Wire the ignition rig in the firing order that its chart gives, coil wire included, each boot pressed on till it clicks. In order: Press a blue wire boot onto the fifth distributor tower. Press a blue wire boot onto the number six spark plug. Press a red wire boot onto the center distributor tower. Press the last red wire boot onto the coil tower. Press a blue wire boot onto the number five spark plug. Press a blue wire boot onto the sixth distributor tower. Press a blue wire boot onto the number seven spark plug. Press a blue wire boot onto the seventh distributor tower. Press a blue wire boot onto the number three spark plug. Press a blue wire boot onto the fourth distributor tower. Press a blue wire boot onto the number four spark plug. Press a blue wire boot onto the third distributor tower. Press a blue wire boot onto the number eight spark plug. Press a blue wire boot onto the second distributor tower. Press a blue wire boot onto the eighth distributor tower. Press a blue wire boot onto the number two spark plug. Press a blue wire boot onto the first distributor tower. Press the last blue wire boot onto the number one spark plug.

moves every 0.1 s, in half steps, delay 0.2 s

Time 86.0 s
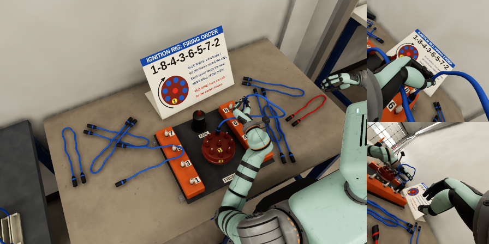C555 R637709434431572507428431502022t513522605i520557606m505557605e715700369 L554712423533502594594495467000t512468605i520460605m505461606e532743315

L497502505
L498506501
L500508497
L500510497
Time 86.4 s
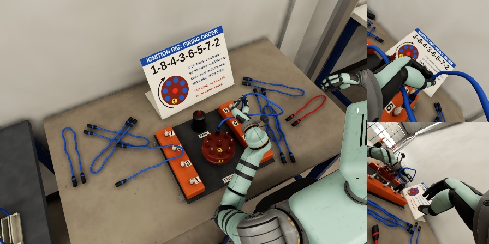C555 R637709434431572507428431502022t513522605i520557606m505557605e715700369 L553713424533502594594495467000t512467605i520460605m505461606e532742315

L500508497
L502508496503500503500
L505506496502500506500
L507506496502500509500e494498502
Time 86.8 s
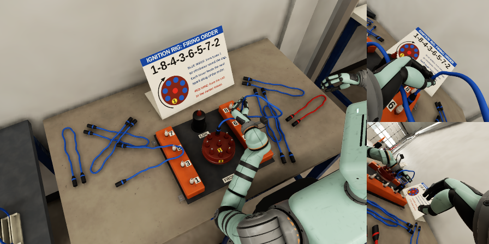C555 R637709434431572507428431502022t513522605i520557606m505557605e715700369 L553716424533502594594496467000t512467605i520460605m505461606e532743314

L509506498502498509500e494498502
L507506496504498507500
L505506496
L502508499
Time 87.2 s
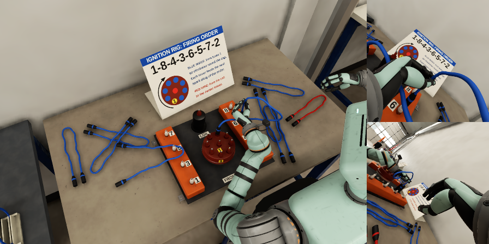C555 R637709434431572507428431502022t513522605i520557606m505557605e715700369 L555718424532503595595503468000t512467605i520460605m505461606e531743314

L500508500500500500500
L499498498
Lm499510495
hold
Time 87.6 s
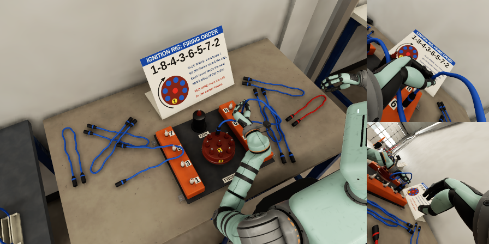C555 R637709434431572507428431502022t513522605i520557606m505557605e715700369 L555718424533504594594504467000t513467605i520459605m505461606e531743314

hold
L500496497
hold
hold
hold
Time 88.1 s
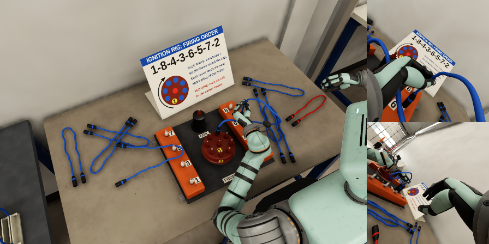C555 R637709434431572507428431502022t513522605i520557606m505557605e715700369 L555718424532504595594504467000t513467605i520459605m506461606e531743314

Lt502485494i498506498m498506496
Lt501497498i501493501m500494499
Lt500509500i501486501m500483501
Lt501511500i500484500m500482500
Lt501513500i500486498m500486499
Lt500508500i500493499m500494499
Lt500502500m500499500
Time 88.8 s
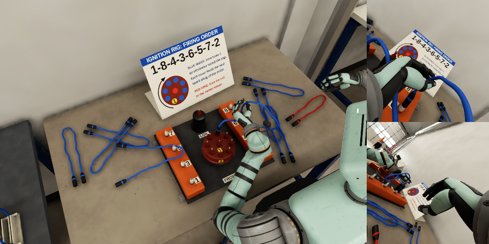C555 R637709434431572507428431502022t513522605i520557606m505557605e715700369 L555718424532503595594504467016t513475604i520447606m506445606e531743314

hold
hold
hold
hold
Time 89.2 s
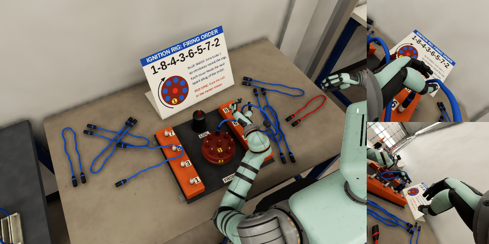C555 R637709434431572507428431502022t513522605i520557606m505557605e715700369 L555718424532504595595504468024t513479604i520442605m506443605e531743314

L499496498
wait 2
L498512494502500496500
L497524490504500492500
L495528488504500492500
L495530491504500492500
L495530491504500492500
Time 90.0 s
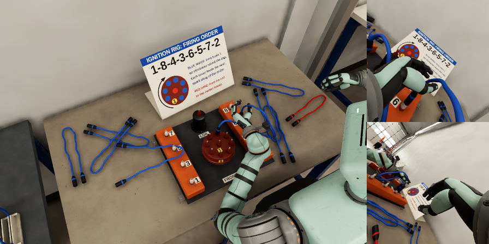C555 R637709434431572507428431502022t513522605i520557606m505557605e715700369 L555722423532501595595501468024t513479604i520442605m506443605e531744311

L497528490505500493500e525510477
L498518494e526510481
L499504496e512504495
L499496496502500499500
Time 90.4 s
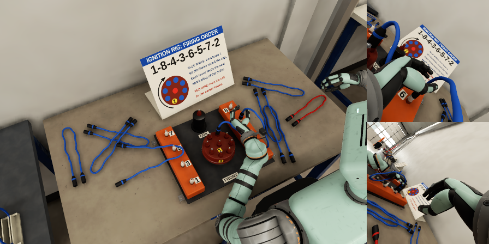C555 R637709434431572507428431502022t513522605i520557606m505557605e715700369 L554729421532498595594497467024t513479604i520442605m506443605e535746307

L497496497t500497500i500503500m500503500
Lt500496499i499502499m500502499
Lt500492498i499503499m500504498
Lt500499500i500501500m500501500
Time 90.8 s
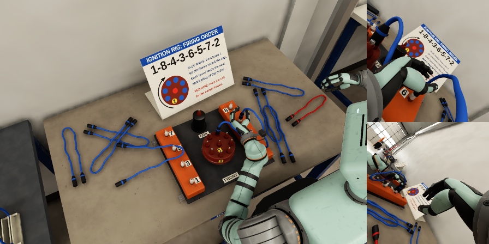C555 R637709434431572507428431502022t513522605i520557606m505557605e715700369 L554729421532497595594496467020t513477604i520444605m506444605e535746307

Lt500497500i500502500m500502500
Lt501494499i500503500m500503500
Lt500501501i500500501m500501501
Lt500498501i500503501m500504501
